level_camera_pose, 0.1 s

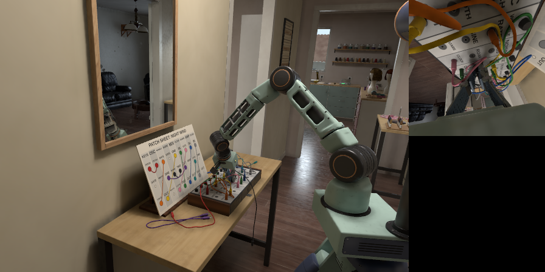R 151 570 1281, 28 80 53, -89 0 46, 10. Base. Camera 1450, 1 28 96, 100 -3 0
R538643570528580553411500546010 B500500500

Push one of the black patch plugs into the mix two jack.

R538642570528580553411500546021
